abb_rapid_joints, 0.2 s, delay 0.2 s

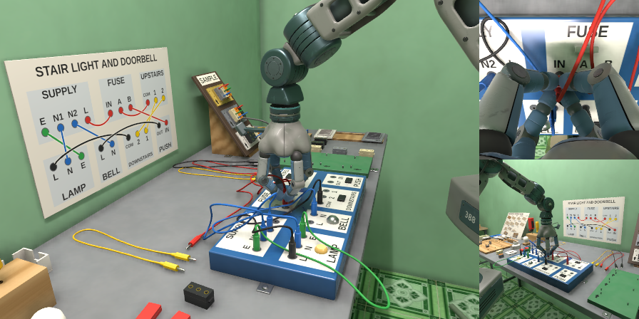R joints -36 87 29 102 0 49 119, 444 -212 74, 0 1 -100, -98 -18 0, 5, tips 0 -13 154, 12 0 154, 0 11 153, -11 0 154. Torso joints 573. Base. Camera 651 449 396, -16 -93 -33, -98 18 -5
MoveAbsJ [-36.0,87.4,29.1,101.8,-0.3,49.5,118.6], vmax, fine, tool0;
g_MoveTo 4.6;
Set_thumb [0.0,-12.9,153.7];
Set_index [12.1,0.0,153.9];
Set_middle [0.0,10.7,153.5];
Set_ring [-11.3,0.0,153.9];
Set_torso [572.6];
Set_base [0.0,0.0,0.0];

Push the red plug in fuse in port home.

MoveAbsJ [-36.0,87.4,29.5,101.9,-0.4,48.9,118.7], vmax, fine, tool0;
g_MoveTo 0.0;
Set_thumb [0.0,14.4,133.6];
Set_index [-28.8,0.0,116.3];
Set_middle [0.0,-28.6,117.2];
Set_ring [28.6,0.0,116.3];
